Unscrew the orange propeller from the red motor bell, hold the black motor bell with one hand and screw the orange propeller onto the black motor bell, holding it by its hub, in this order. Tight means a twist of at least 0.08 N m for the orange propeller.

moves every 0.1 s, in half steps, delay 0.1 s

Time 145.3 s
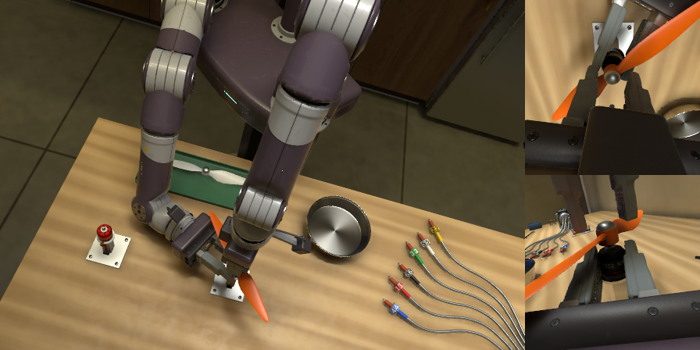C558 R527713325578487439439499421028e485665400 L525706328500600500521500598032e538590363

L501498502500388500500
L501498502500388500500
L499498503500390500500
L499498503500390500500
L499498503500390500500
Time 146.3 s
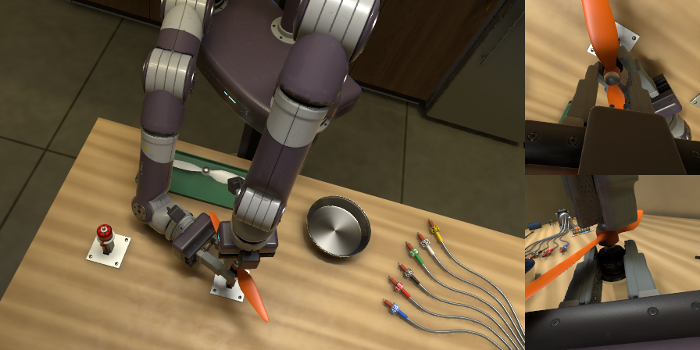C558 R527713325578487439438499421028e485665400 L525707328500600500404500473032e537590362

L501512502500474500500
hold
L499498503
L499498503500502500468
hold
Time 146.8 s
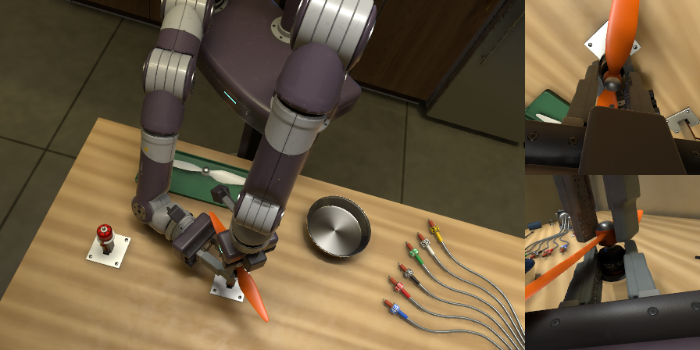C558 R527713325578487439438499421028e485665400 L525710328500600500410500457032e537592360

hold
hold
L501498502500508500500
L501498502498546501500
L501498502498588501500
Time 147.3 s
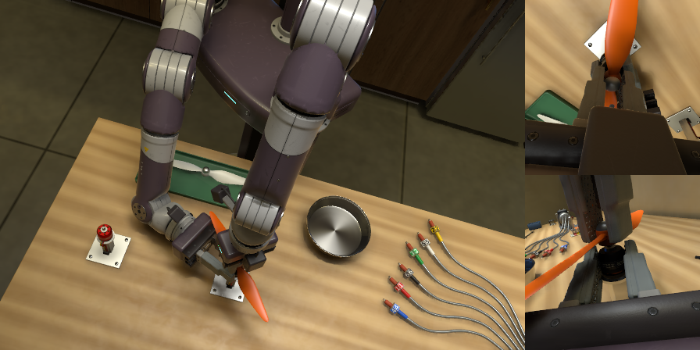C558 R527713325578487439438499421028e485665400 L525710328500600501408500460019e537592360

L501498502500606500500
L501498502499610498500
L501498502499610498500
L499498503500610500500
L499498503500612500500
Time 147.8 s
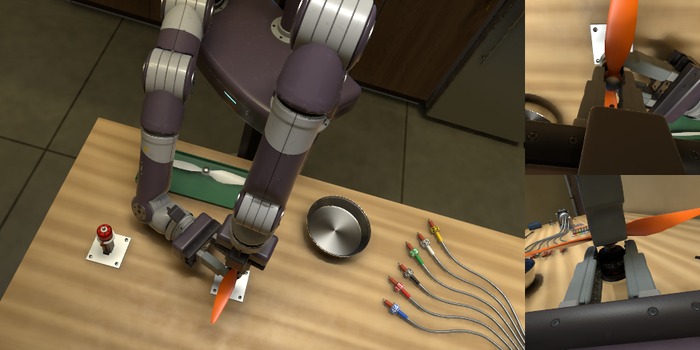C558 R527713325578487439438499421028e485665400 L525710328500600500419500559019e537592360

L499498503498612501500
L499498503498610501500
L499498503499610498500
L499498503499612498500
L499498503498612501500
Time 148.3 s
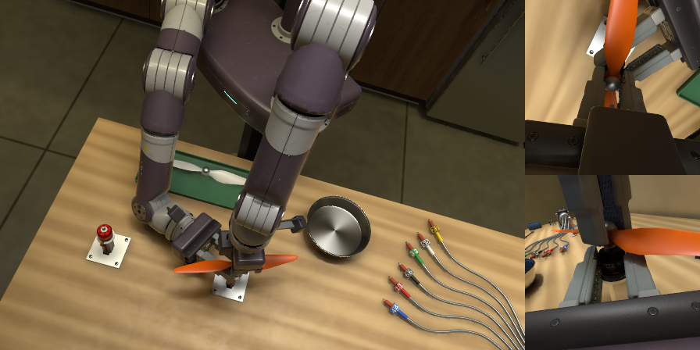C558 R527713325578487439438499421028e485665400 L525710328500600500510500600019e537592361

L499498503498610501500
L499498503500608500500
L499498503500596500500
L499498503498576501513
L499498503498544501500
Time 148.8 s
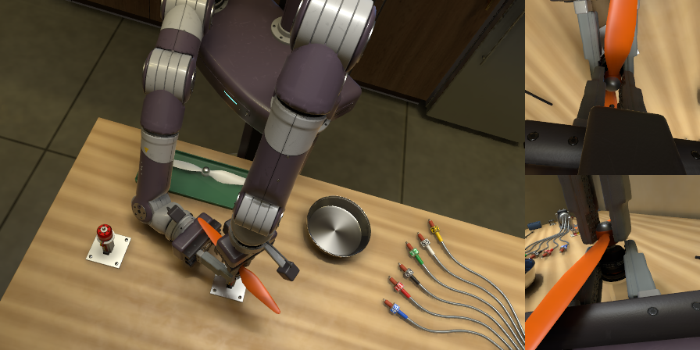C558 R527713325578487439438499421028e485665400 L525710328500600500587500549021e537592361

L501498502500516500500
hold
hold
hold
L500488504498482501500
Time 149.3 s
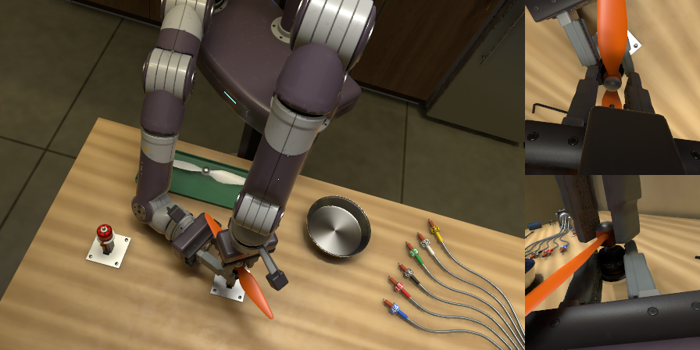C558 R527713325578487439438499421028e485665400 L525710327500600500593500537032e537592361

L500478504498462501500
L500480504500434500500
L501490502500410500500
L501496502500400500500
L499498503500398500500
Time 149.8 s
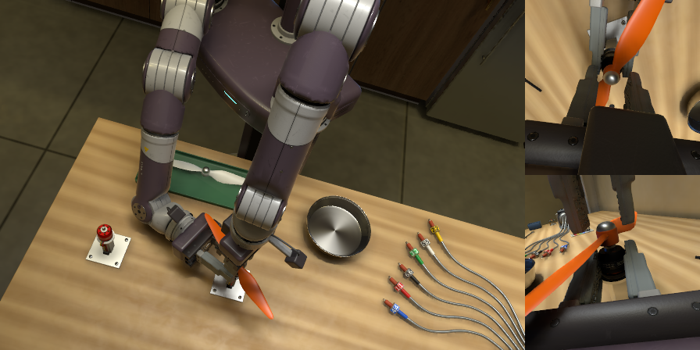C558 R527713325578487439439499421028e485665400 L525707328500600499559501581032e538590363

L499498503500398500500
L501498502501396502500
L501498502501396502500
L501498502500398500500
L499498503500398500500
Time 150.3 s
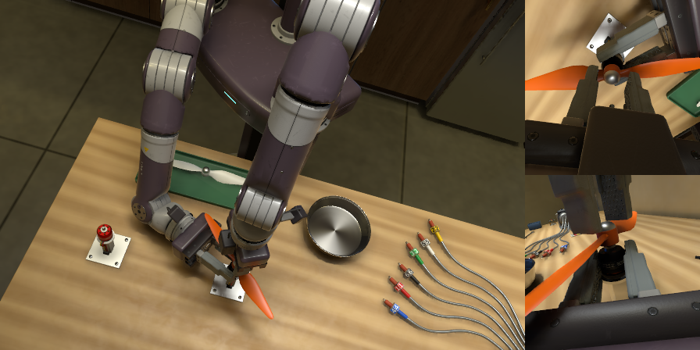C558 R527713325578487439439499421028e485665400 L525707328500600500458500591032e538590363

L499498503500396500500
L499498503500396500500
L502498503501398502500
L502498503499398503500
L501498502498396501500
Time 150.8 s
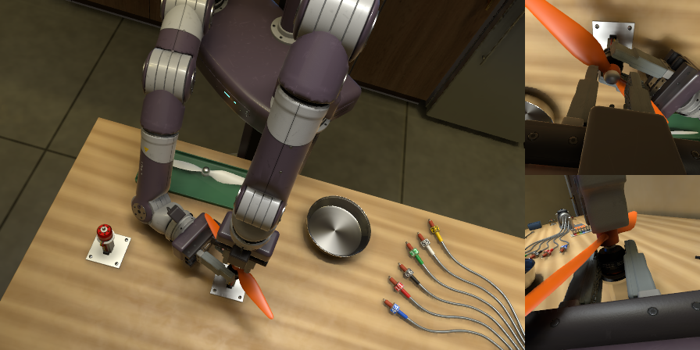C558 R527713325578487439439499421028e485665400 L525707328500600500401500517032e538590363

L499500503500396500500
L499502503501402502500e497502490
L499512503501424502500
L501518502500450500500
L501514502500476500500
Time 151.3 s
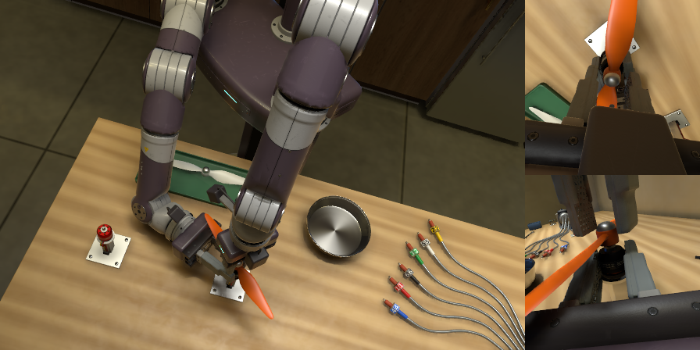C558 R527713325578487439439499421028e485665400 L525709328500600500416500446032e537590362

hold
hold
L500496504498500501468
hold
L501498502
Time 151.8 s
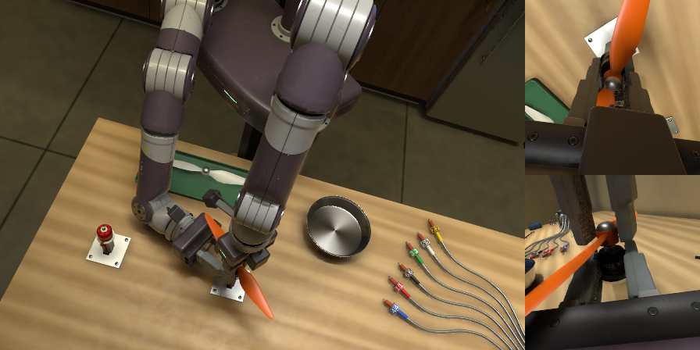C558 R527713325578487439439499421028e485665400 L525710328499600500420499440019e537591361

hold
L501498502500508500500
L501498502499546498500
L501498502499588498500
L501498502499608498500
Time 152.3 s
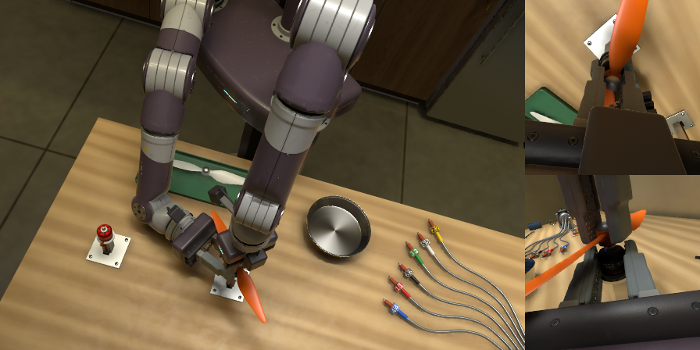C558 R527713325578487439439499421028e485665400 L525710328500600499404499471019e537592361

L501498502499610498500
L501498502499610498500
L501500502499612498500
L501500502499612498500
L499500503499610498500
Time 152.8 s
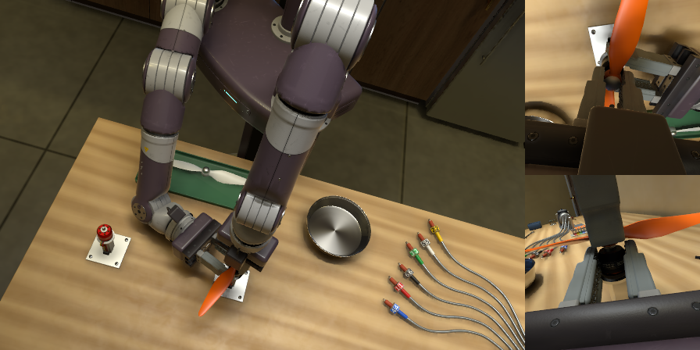C558 R527713325578487439439499421028e485665400 L525710328499600500426500568019e537592361

L499500503499610498500
L499500503499612498500
L499500503499612498500
L499500503499610498500
L499500503500610500500
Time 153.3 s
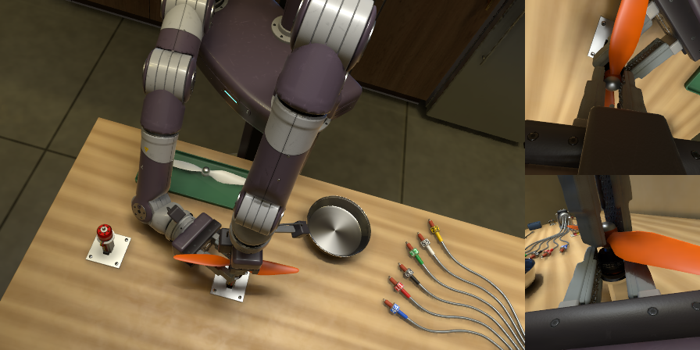C558 R527713325578487439438499421028e485665400 L525710328500600500521500598019e537592361

L499500503500610500500
L499500505498596501500
L499500505498576501513
L499498505500544500500
L500498504500516500500
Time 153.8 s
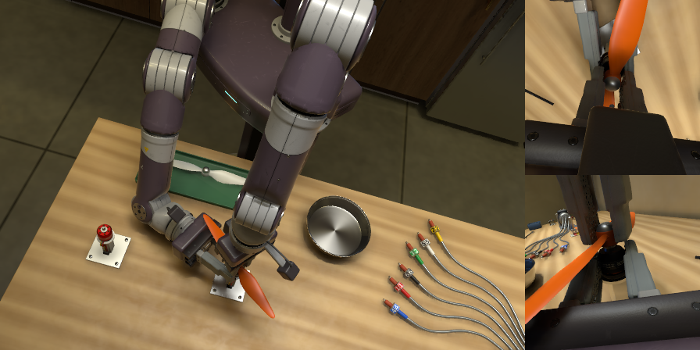C558 R527713325578487439438499421028e485665400 L525710328500600500583500556032e537592361

L501498502
L501498502500496500500
L499488503500482500500
L499478503500464500500
L502480503500432500500
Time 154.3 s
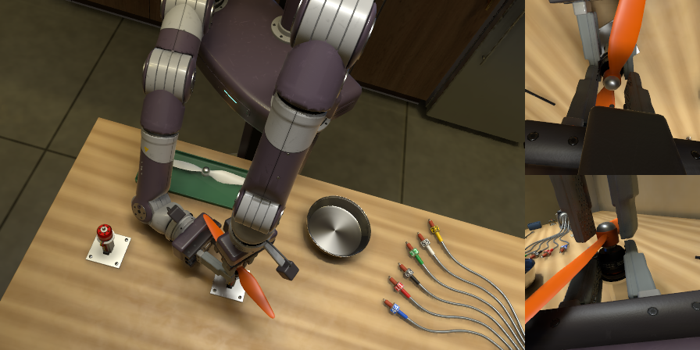C558 R527713325578487439439499421028e485665400 L525708328500600500576500565032e537591362

L501490502500404500500
L501496502500392500500
L499498503500390500500
L499498503501388502500
L499498503501388502500
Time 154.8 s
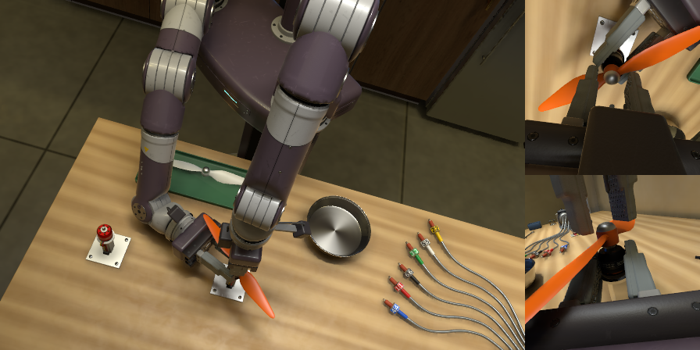C558 R527713325578487439439499421028e485665400 L525707328500600500488500599032e537590363

L502498503500390500500
L502498503500390500500
L499498503500388500500
L499498503498388501500
L501498502498390501500
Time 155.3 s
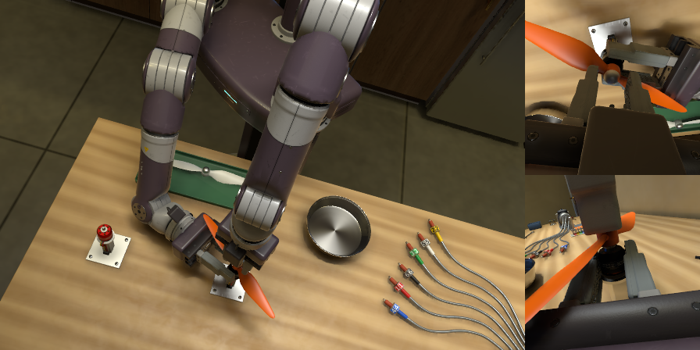C558 R527713325578487439439499421028e485665400 L525707328500600499408500539032e537590363

L501498502501390502500
L501500502501388502500
L499502503500394500500
L499512503500420500500
Re500500500 L499518503500448500500e493508481
